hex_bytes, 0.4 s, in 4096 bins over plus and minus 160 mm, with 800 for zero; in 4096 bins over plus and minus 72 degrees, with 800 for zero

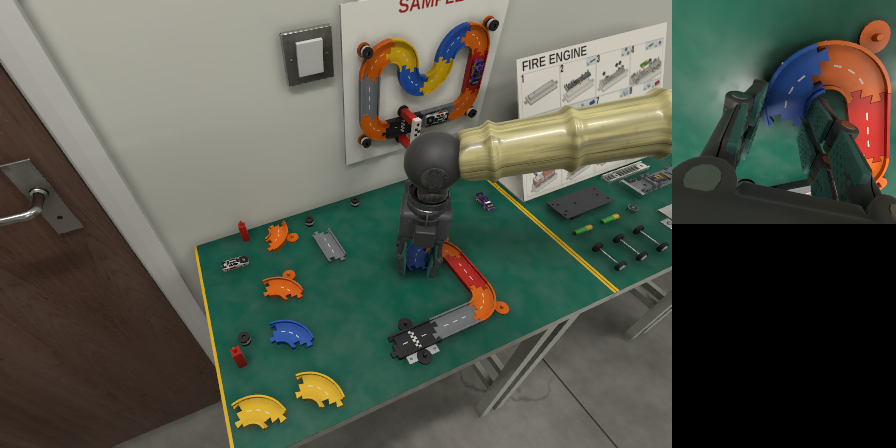R 127 554 429, 1 100 0, 99 -1 -17, 41. Base. Camera 583, -4 72 69, 100 5 0

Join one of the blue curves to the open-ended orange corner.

7F67FE82A800800800AA8800800800
